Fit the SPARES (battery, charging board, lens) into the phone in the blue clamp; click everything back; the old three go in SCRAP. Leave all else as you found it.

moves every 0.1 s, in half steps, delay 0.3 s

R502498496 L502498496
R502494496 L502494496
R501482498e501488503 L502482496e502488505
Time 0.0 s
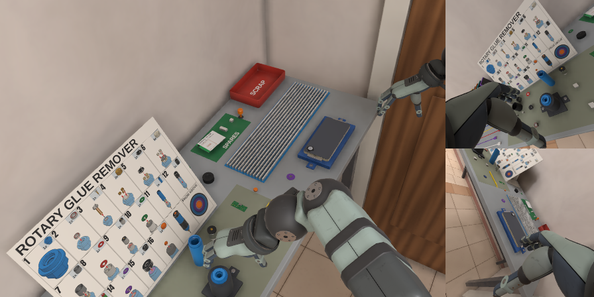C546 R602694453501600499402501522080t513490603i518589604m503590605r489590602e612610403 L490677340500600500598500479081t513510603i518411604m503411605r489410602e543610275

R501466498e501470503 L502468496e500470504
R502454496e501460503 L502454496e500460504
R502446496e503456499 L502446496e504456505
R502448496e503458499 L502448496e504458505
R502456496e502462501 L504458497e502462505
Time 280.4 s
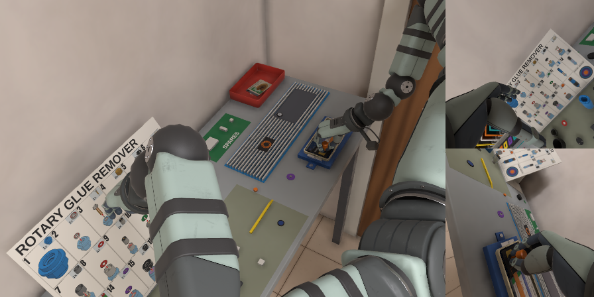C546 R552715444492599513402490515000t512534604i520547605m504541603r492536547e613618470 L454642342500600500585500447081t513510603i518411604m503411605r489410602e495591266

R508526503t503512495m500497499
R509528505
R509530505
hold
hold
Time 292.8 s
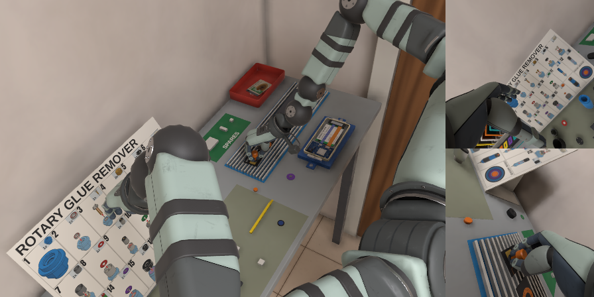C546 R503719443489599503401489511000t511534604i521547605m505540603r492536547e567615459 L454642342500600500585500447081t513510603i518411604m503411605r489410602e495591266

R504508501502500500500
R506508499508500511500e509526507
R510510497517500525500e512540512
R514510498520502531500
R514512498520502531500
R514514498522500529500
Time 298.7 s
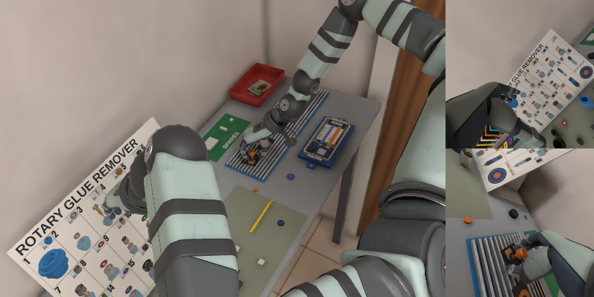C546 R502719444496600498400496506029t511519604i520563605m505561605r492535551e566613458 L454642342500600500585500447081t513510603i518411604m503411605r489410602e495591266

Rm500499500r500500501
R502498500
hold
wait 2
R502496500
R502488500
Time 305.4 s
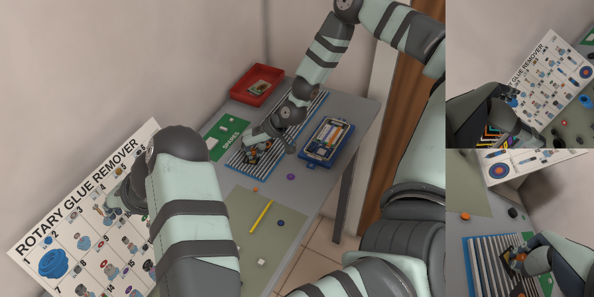C546 R501719445492599510401491506000t511530604i520543606m504542604r492534549e563613456 L454642342500600500585500447081t513510603i518411604m503411605r489410602e495591266

R502484498
R502478498
R502478498
R504482499
hold
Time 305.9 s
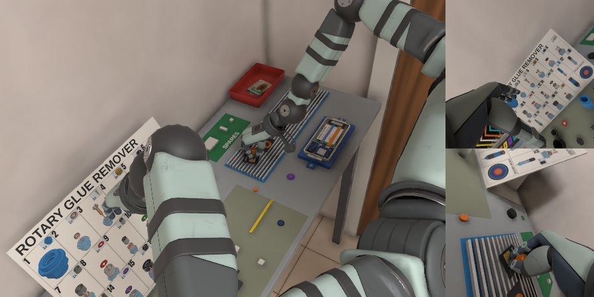C546 R501717445492599509401492506000t512530604i520543606m504542604r492536547e564612457 L453642342500600500585500447081t513510603i518411604m503411605r489410602e495591266

hold
hold
hold
hold
hold
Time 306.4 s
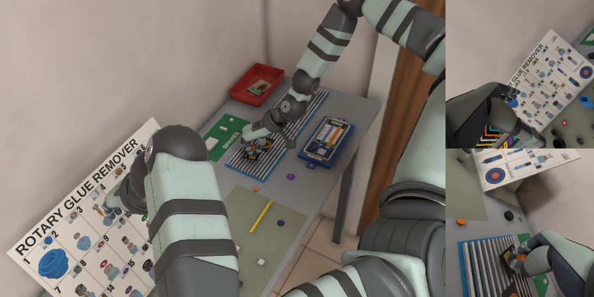C546 R501714445492599509401491506000t512530604i520543606m504542604r492536547e565609457 L454642342500600500585500447081t513510603i518411604m503411605r489410602e495591266

R506486499500504500500i498494497
R516476500500508500500
R536474499500512500500
R559480500500512498500
R579488501500510498500
R593496501500510498500
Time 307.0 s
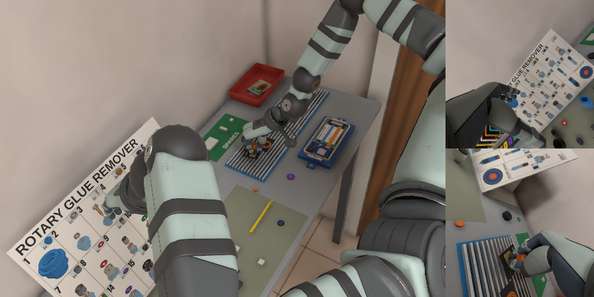C546 R502712445492599510401491509000t513530604i519543606m504542604r492536547e566607457 L454642342500600500585500447081t513510603i518411604m503411605r489410602e495591266

R599500502500512498500t503515495i499494497m501499500
R599502502500512498500
R597502502500510498500e577516527
R595502500500510498500
R583502500500512498500
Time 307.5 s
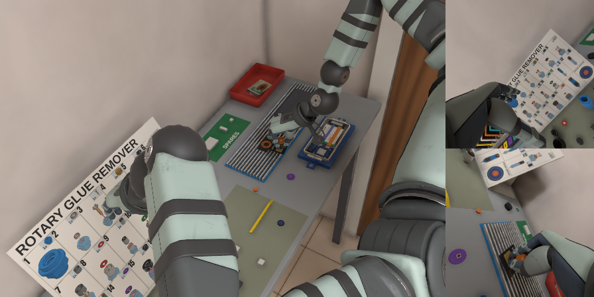C546 R523709445495599511402493520000t513530604i519543606m505542604r492536547e579603463 L454642342500600500585500447081t513510603i518411604m503411605r489410602e495591266

R564504501502512498500
R546510501502510498500
R531514498500510498500
R516512500
R506508499
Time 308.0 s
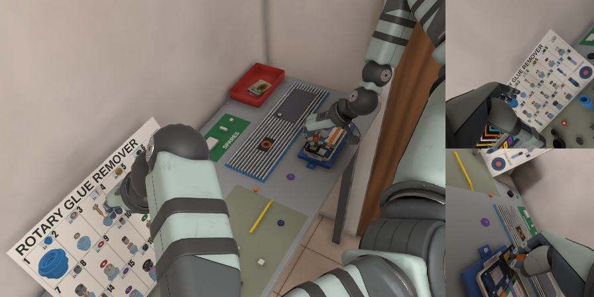C546 R544710445497599511404494529000t512530604i520542606m506543605r492536547e599608468 L454642342500600500585500447081t513510603i518411604m503411605r489410602e495591266

R504504499
hold
hold
hold
hold
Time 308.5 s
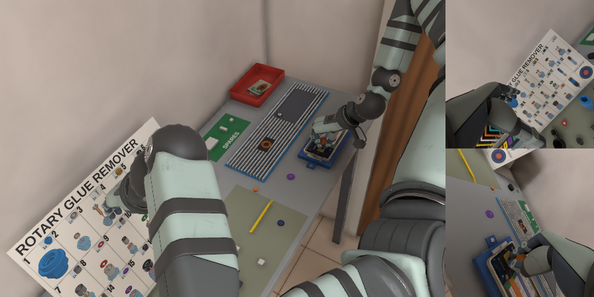C546 R550712445499599512406495534000t513530604i520542606m506543605r492536547e602612469 L454642342500600500585500447081t513510603i518411604m503411605r489410602e495591266

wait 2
R504504499502502500500
R506510499504502499500
R506510501
R504506501
R504506499
R502506498
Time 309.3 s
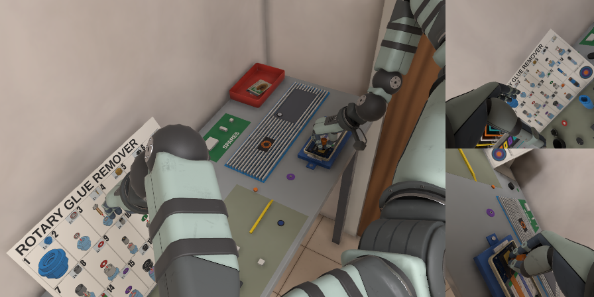C546 R550714445499599513406495535000t513530604i520542606m506543605r492536547e601613470 L454642342500600500585500447081t513510603i518411604m503411605r489410602e495591266

R502506498
R504506499
R504510501
R506516501
R508520501
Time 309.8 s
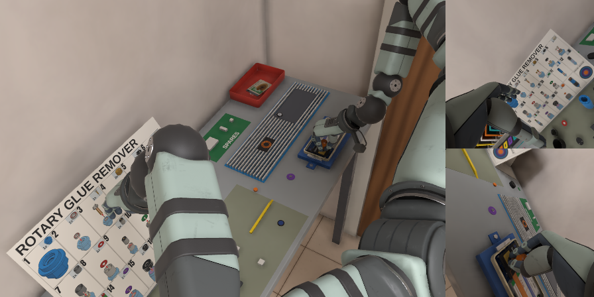C546 R550715445499599513406495535000t512530604i520542606m506543605r492536547e601615470 L454642342500600500585500447081t513510603i518411604m503411605r489410602e495591266

R510524503t502514495i498495497m499496498
R510528503e502524502
R510530503
R509530505
hold
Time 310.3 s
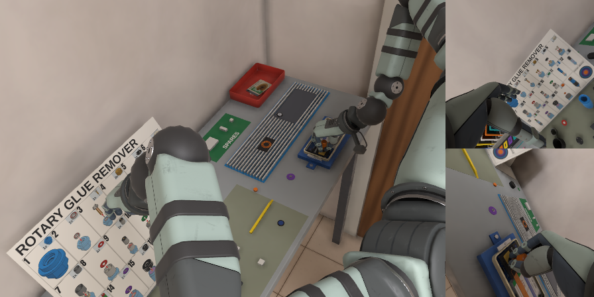C546 R550716445498599514406493535000t512530604i520542606m505543604r492536547e601616470 L454642341500600500585500447081t513510603i518411604m503411605r489410602e495591267

hold
R511532506
hold
R511534508
hold
hold
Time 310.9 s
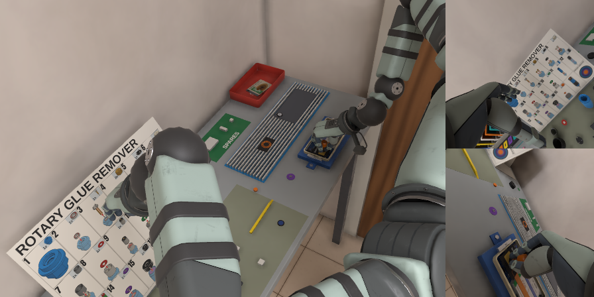C546 R550716445498599514407493535000t510530604i519542605m504543603r492536547e602617470 L454642341500600500585500447081t513510603i518411604m503411605r489410602e494591267

R509522505
R507512505
R505504505
R501498504
R501498504
hold
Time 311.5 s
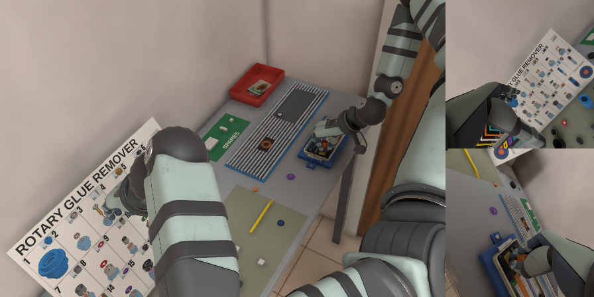C546 R551716445499599513406494535000t511530604i519541605m504542604r492536547e602616470 L454642342500600500585500447081t513510603i518411604m503411605r489410602e494591267

R502502502
R502504502
R503510505
R505516505
R507522505
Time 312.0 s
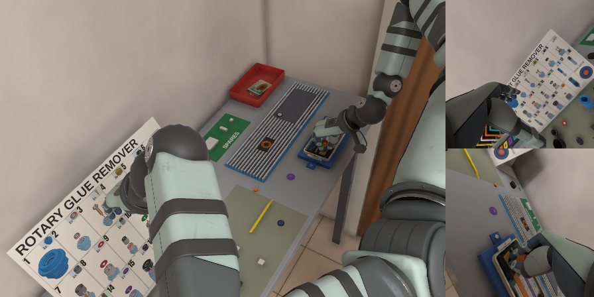C546 R551715445499599513406495534000t511530604i519541605m504542604r492536547e602615470 L454642342500600500585500447081t513510603i518411604m503411605r489410602e495591266

R507528505
R509532507
R509534507
hold
hold
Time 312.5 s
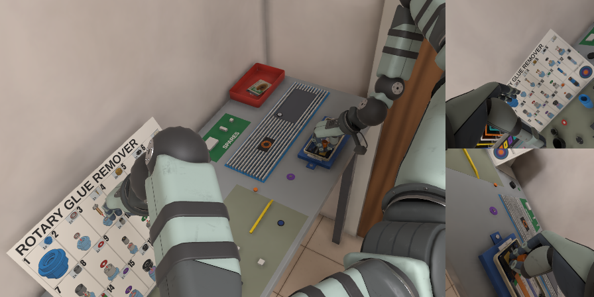C546 R551716445498599514406493535000t510530604i519541605m504542603r492536547e602617470 L454642341500600500585500447081t513510603i518411604m503411605r489410602e495591267

hold
R511520506501498510500
R515506506501498522500e556568502
R517504507504498529500
R517506507506500531500
R517506507506502531500e530568488
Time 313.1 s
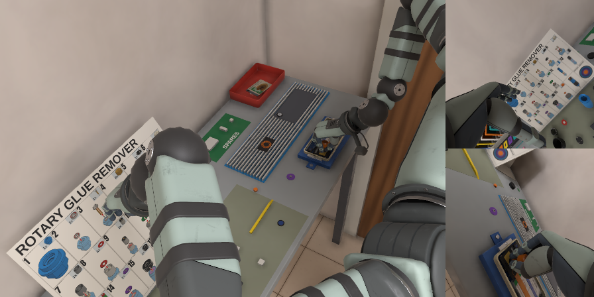C546 R551716444495599514407490535000t510531604i519542605m504543604r492536547e604620470 L454642341500600500585500447081t513510603i518411604m503411605r489410602e494591267

R516508504506500529500e528558488
R511508506506500517500e520536491
R509506505e515514494
R507502505
R506496503498500498500
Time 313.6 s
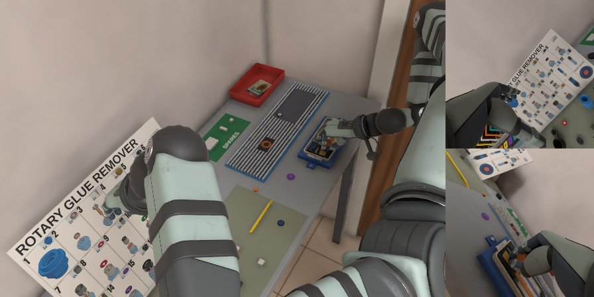C546 R552715445468593517413464534000t512532604i519543606m504543605r492536547e615637468 L454642342500600500585500447081t513510603i518411604m503411605r489410602e495591266

R500488500498500488500
R496480499495500477500t502511497i499496498m500496498
R492478497494500471500t502509497i499497498m500497498
R491480495494500471500t502510497i499497498
R491484493496498471500t503512496i499497498m500496498
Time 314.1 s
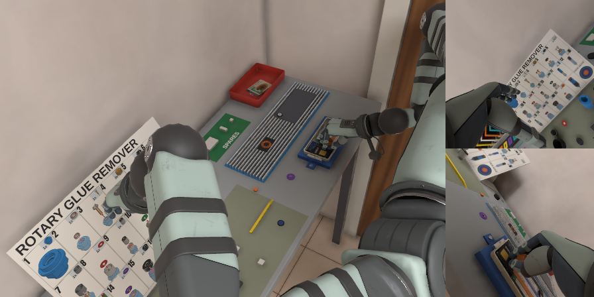C546 R553714446469594517412465534000t512531604i519542606m504543605r492536547e619636468 L454642342500600500585500447081t513510603i518411604m503411605r489410602e495591267

R494486497496500473500t503514495i499496498e450424507
R500490502499502482500i499496498
Ri499496497m500495497
Rt503509497i500498498m500497498
R504500499t503509497
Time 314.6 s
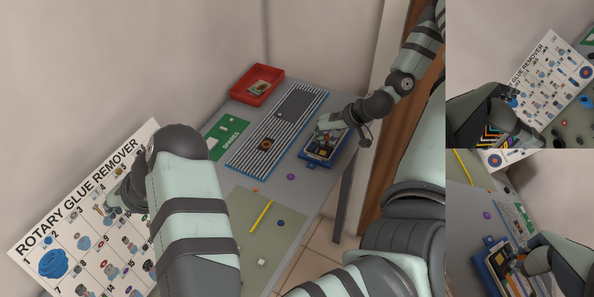C546 R551709445495599513406491534000t512531604i519542605m504543605r492536547e618618469 L454642342500600500585500447081t513510603i518411604m503411605r489410602e495591266

Ri499496498
Rt501508497m500496498
R498500500500498500500
R488500502500496500500
R475498506500494500500
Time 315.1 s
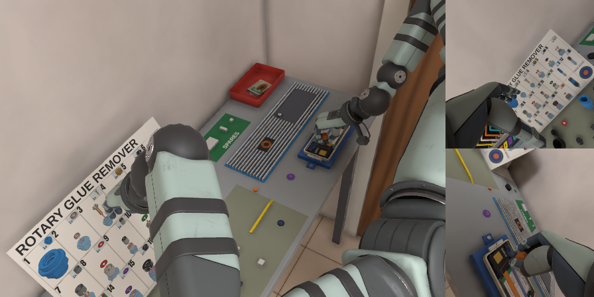C546 R552709446499599513406494535000t513532604i520544605m505544605r492536547e616615469 L454642342500600500585500447081t513510603i518411604m503411605r489410602e495591266

R458498512498492500500
R443498518498492502500
R426498524498492502500
R415498526498492502500
R409496527498492502500
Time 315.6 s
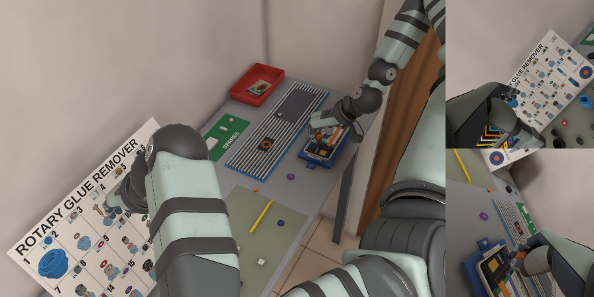C546 R546709447499599513405495531000t513532604i520544605m505544605r492536547e608611469 L454642342500600500585500447081t513510603i518411604m503411605r489410602e495591266

R413496526498492500500
R426500524500492500500e449504489
R441504520500492502500t500508498e459512490
R460510514498492502500e471514494
R477512509498492502500
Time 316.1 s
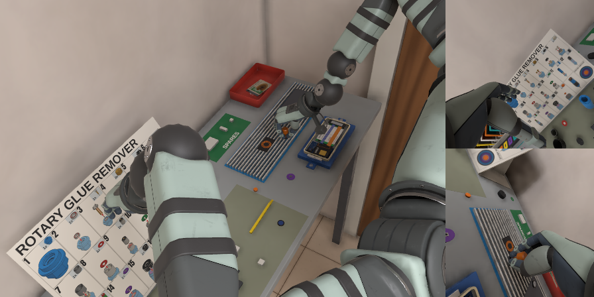C546 R523709455497599510403495524000t513532604i520544605m505544605r492536547e588606466 L454642342500600500585500447081t513510603i518411604m503411605r489410602e495591266

R489512505
R498508502
hold
R502500498
hold
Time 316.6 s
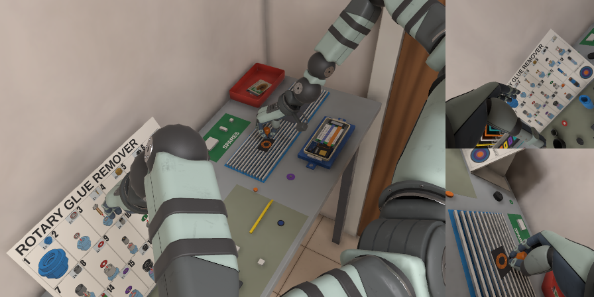C546 R512712458496600509402495517000t513532604i520544605m505544605r492536547e581609465 L454642342500600500585500447081t513510603i518411604m503411605r489410602e495591266

hold
R502514500500500502500
R500526500497498504500
R500528500t499508497i499496499
R500520498
R502514498
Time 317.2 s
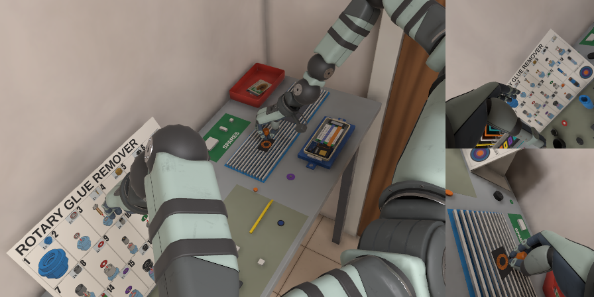C546 R512714458495600509402494517000t513532604i520544605m505544605r492536547e580611465 L454642342500600500585500447081t513510603i518411604m503411605r489410602e495591266

R502510498
R502510500
R502510500
Rt500510496i499495498m500494497
Rt501512496
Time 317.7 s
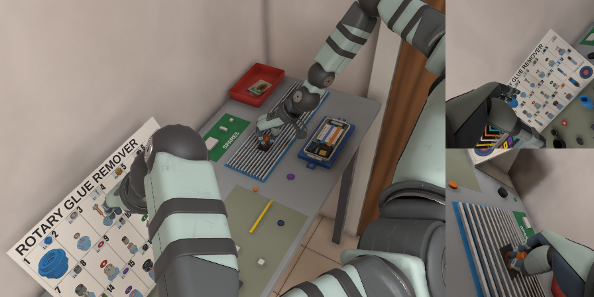C546 R512719458494600508402493517000t512532604i520543605m505544605r492536547e579615465 L454642342500600500585500447081t513510603i518411604m503411605r489410602e495591266

R506502501t501512495m500493496
R506494499
R504484499i498494498
R502476498t500508498i499496499m500496498
R502478498
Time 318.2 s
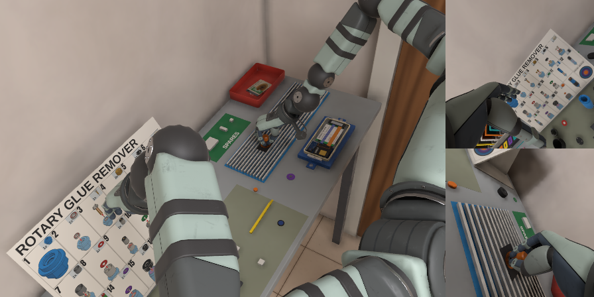C546 R511719458494599508402493517000t512533604i520544605m505544605r492536547e579615465 L454642342500600500585500447081t513510603i518411604m503411605r489410602e495591266

R502484498t500508497
R502490500
hold
hold
hold
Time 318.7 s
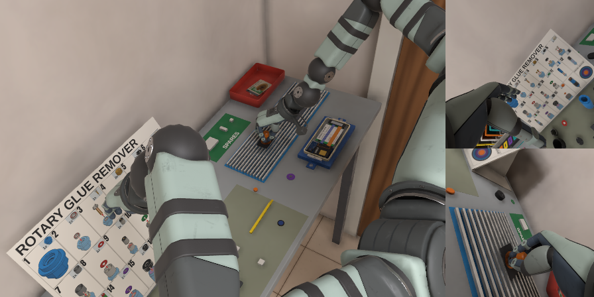C546 R512715458494600508402493517000t513532604i520543606m505544605r492536547e580612465 L454642342500600500585500447081t513510603i518411604m503411605r489410602e495591266

hold
R508486497500502500500
R521474497
R543474496502502500500
R567482496e562490515
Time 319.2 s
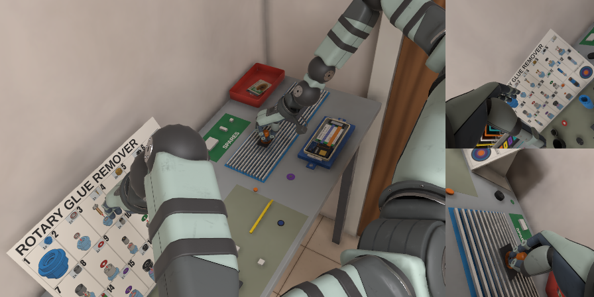C546 R512714458494600508402493517000t513532604i520543606m505544605r492536547e580612465 L454642342500600500585500447081t513510603i518411604m503411605r489410602e495591266

R590490493502500498500e579498515
R604496493502500498500e595504514
R610500492
R608500491500502498500
R594502491502502498500
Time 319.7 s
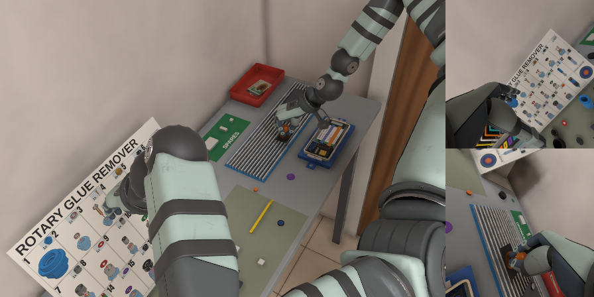C546 R528709457495599509402493518000t513532604i520543606m505544605r492536547e594608468 L454642342500600500585500447081t513510603i518411604m503411605r489410602e495591266

R574504490t501510497i499497499m499495497
R550508493
R533512495500502498500
R518512499
R508508499
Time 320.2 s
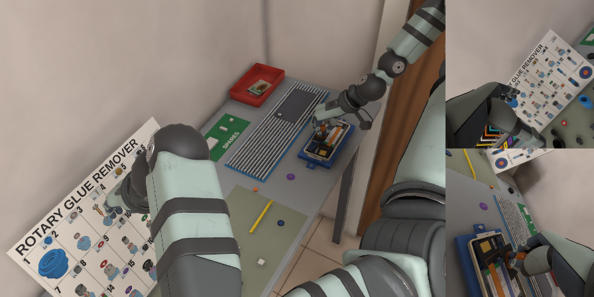C546 R553710455495599510402493519000t513532604i520543606m505544605r492536547e624613467 L454642342500600500585500447081t513510603i518411604m503411605r489410602e495591266

hold
hold
R502498498
hold
hold
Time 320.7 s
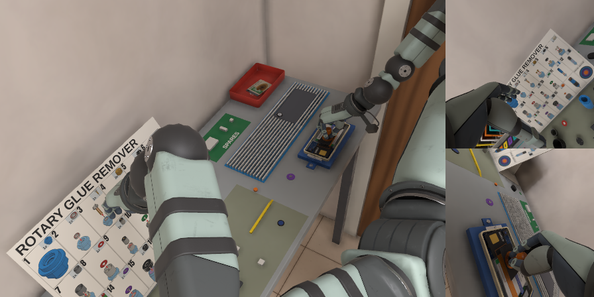C546 R556712455496599510402494520000t513532604i520543606m505544604r492536547e628615466 L454642342500600500585500447081t513510603i518411604m503411605r489410602e495591266

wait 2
R502504498502500500500
R502508498e508518499
R502510498502500500500
R502506498
R502506498
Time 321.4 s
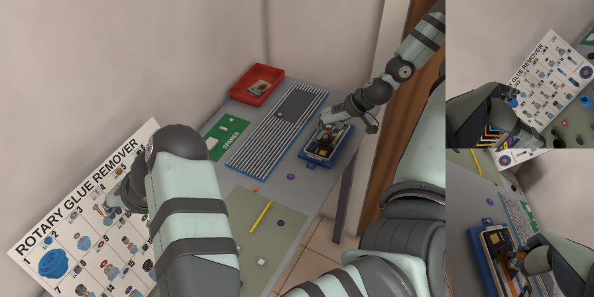C546 R556713454496599511402494519000t513532604i520543606m505544604r492536547e628616466 L454642342500600500585500447081t513510603i518411604m503411605r489410602e495591266

R502506498
R502504498
R502504498
R504508501t501511496i499496498
R506514501t501513495i499495498m500494497
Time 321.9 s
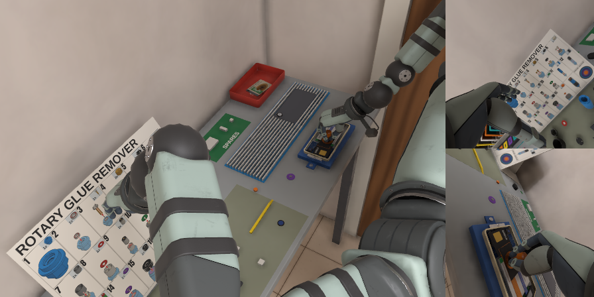C546 R556715454496599512402493519000t513532604i520543606m505544604r492536547e629619466 L454642342500600500585500447081t513510603i518411604m503411605r489410602e495591266

R506518501500500498500
R508522503t502512496i498493497m500495498
R510524503t502511496
R512526504
hold
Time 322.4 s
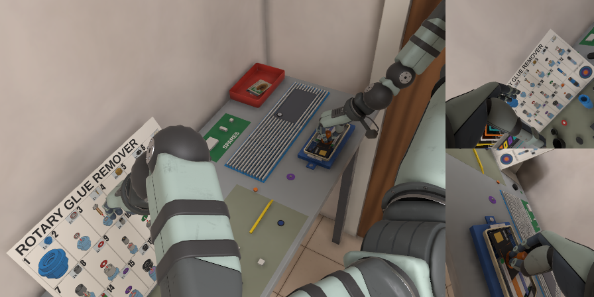C546 R555715454495599512402492519000t512533604i521544606m505544604r492536547e628619467 L454642342500600500585500447081t513510603i518411604m503411605r489410602e495591267

hold
hold
R514528504
R514532504
hold
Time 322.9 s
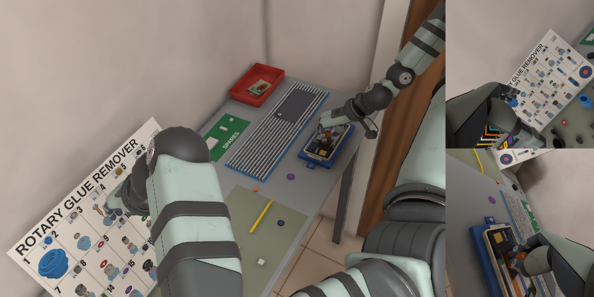C546 R555716454494599513402492519000t512532603i521543605m505543604r492536547e627620467 L454642341500600500585500447081t513510603i518411604m503411605r489410602e494591267

hold
hold
R512524504
R508516501
R508506501
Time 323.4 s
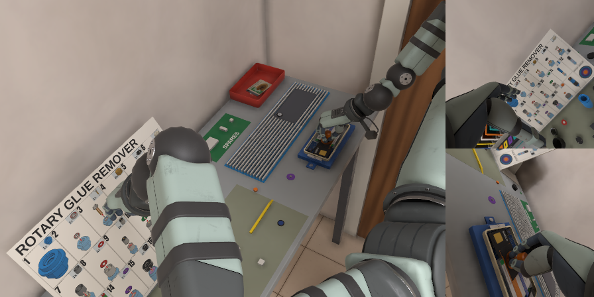C546 R555716454494599513402491519000t512532603i520543605m504543603r492536547e627620467 L454642341500600500585500447081t513510603i518411604m503411605r489410602e494591267

R508496501e517502492
R506492501
R505488497t501509497i498494497m500496498
R505488495t500507498i498495498
R503488496
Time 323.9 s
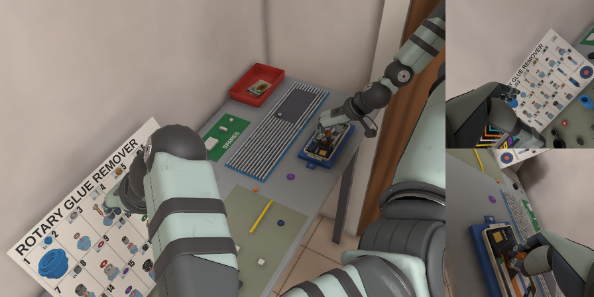C546 R555715455496599512402494519000t513533603i521544606m505543604r492536547e629619466 L453642342500600500585500447081t513510603i518411604m503411605r489410602e495591267

Rm500497498
R500496500
R502498500
hold
hold
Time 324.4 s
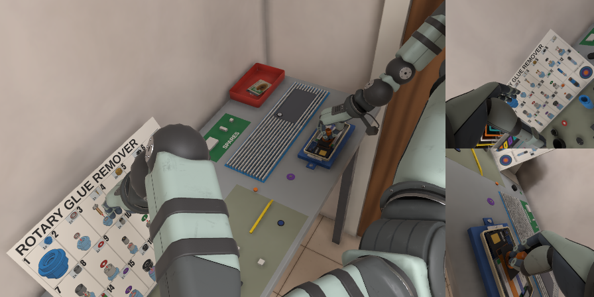C546 R556713454496599512402494519000t513533604i520543605m505544605r492536547e631618466 L454642342500600500585500447081t513510603i518411604m503411605r489410602e495591266

hold
hold
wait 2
R504502499500490502500
R506506499499484504500
R506506499499488504500
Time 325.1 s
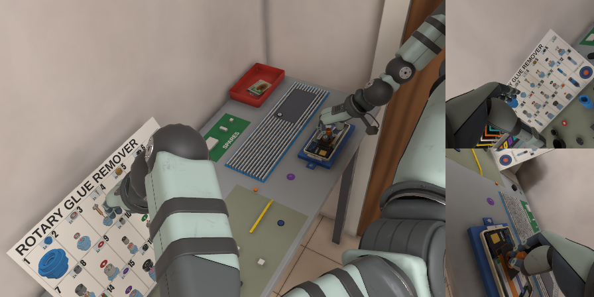C546 R556713454496599512402494519000t513533604i520543605m505544605r492536547e631618466 L454642342500600500585500447081t513510603i518411604m503411605r489410602e495591266

R506504499t500508497i499497499m500496498
R504504501
R502506500
R502506498
hold
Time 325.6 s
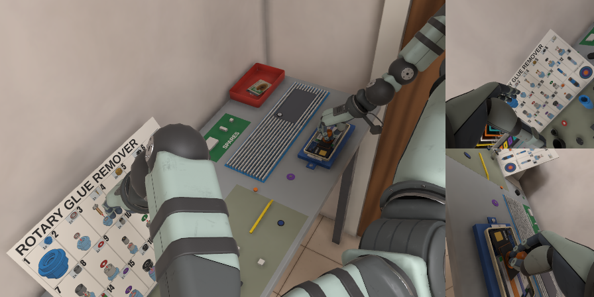C546 R556714454493599511401492511000t513533604i520543605m505544605r492536547e632619465 L454642342500600500585500447081t513510603i518411604m503411605r489410602e495591266

R504508499500500498500t500509497m500495498
R506514501t500510496i499496498m500494497
R508518501t501508497i498495498m500496498
R510522501t500505499i499497499m500498499r500500501e500516502
R512524504r500499502
